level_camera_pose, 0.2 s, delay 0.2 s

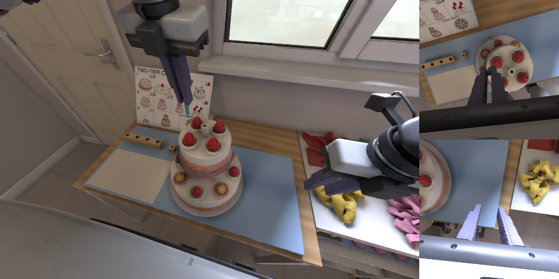R 264 328 137, 5 98 17, 96 0 -27, 36. L -60 187 302, 7 98 19, 92 1 -38, 9. Base. Camera 553, 0 75 66, 100 0 0
R566582284505598517596500473036 L485547325507598519592501462009 B500500500

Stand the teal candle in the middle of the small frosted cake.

L496543316509598519591500457008
